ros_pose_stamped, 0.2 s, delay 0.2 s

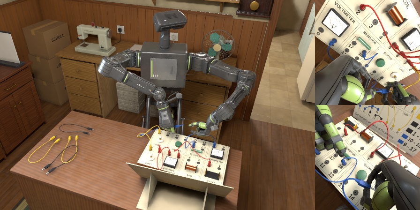R 407 85 901, -35 34 -87, 94 9 -34, 1, tips 18 35 106, 19 56 107, 7 45 63, -10 43 55, -22 42 51. L 449 179 943, -37 -87 -34, -4 -35 94, 12, tips 15 -28 125, 16 -66 125, 6 -43 74, -10 -40 66, -21 -39 60. Base. Camera 1494 65 1827, -81 -6 -58, -8 100 1
right_pose: {position: {x: 0.4072, y: 0.0855, z: 0.9010}, orientation: {x: -0.676, y: -0.694, z: 0.000, w: 0.250}}
right_gripper: {position: 0.0012}
right_thumb: {thumb_x: 0.0181, thumb_y: 0.0346, thumb_z: 0.1059}
right_index: {index_x: 0.0192, index_y: 0.0562, index_z: 0.1069}
right_middle: {middle_x: 0.0068, middle_y: 0.0453, middle_z: 0.0629}
right_ring: {ring_x: -0.0104, ring_y: 0.0426, ring_z: 0.0555}
right_little: {little_x: -0.0220, little_y: 0.0420, little_z: 0.0509}
left_pose: {position: {x: 0.4489, y: 0.1789, z: 0.9432}, orientation: {x: 0.808, y: -0.122, z: -0.145, w: 0.558}}
left_gripper: {position: 0.0116}
left_thumb: {thumb_x: 0.0145, thumb_y: -0.0281, thumb_z: 0.1246}
left_index: {index_x: 0.0156, index_y: -0.0663, index_z: 0.1251}
left_middle: {middle_x: 0.0063, middle_y: -0.0430, middle_z: 0.0743}
left_ring: {ring_x: -0.0099, ring_y: -0.0403, ring_z: 0.0661}
left_little: {little_x: -0.0211, little_y: -0.0388, little_z: 0.0598}
base: {forward: 0.0000, left: 0.0000, turn_left: 0.000}

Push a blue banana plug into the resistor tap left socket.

right_pose: {position: {x: 0.4197, y: 0.1122, z: 0.9016}, orientation: {x: -0.802, y: -0.528, z: -0.050, w: 0.275}}
right_gripper: {position: 0.0000}
right_thumb: {thumb_x: 0.0202, thumb_y: 0.0474, thumb_z: 0.0981}
right_index: {index_x: 0.0205, index_y: 0.0470, index_z: 0.1026}
right_middle: {middle_x: 0.0068, middle_y: 0.0445, middle_z: 0.0628}
right_ring: {ring_x: -0.0106, ring_y: 0.0428, ring_z: 0.0552}
right_little: {little_x: -0.0213, little_y: 0.0411, little_z: 0.0516}
left_pose: {position: {x: 0.4487, y: 0.1793, z: 0.9431}, orientation: {x: 0.808, y: -0.123, z: -0.145, w: 0.558}}
left_gripper: {position: 0.0113}
left_thumb: {thumb_x: 0.0143, thumb_y: -0.0287, thumb_z: 0.1245}
left_index: {index_x: 0.0154, index_y: -0.0660, index_z: 0.1250}
left_middle: {middle_x: 0.0063, middle_y: -0.0431, middle_z: 0.0745}
left_ring: {ring_x: -0.0100, ring_y: -0.0402, ring_z: 0.0654}
left_little: {little_x: -0.0208, little_y: -0.0388, little_z: 0.0598}
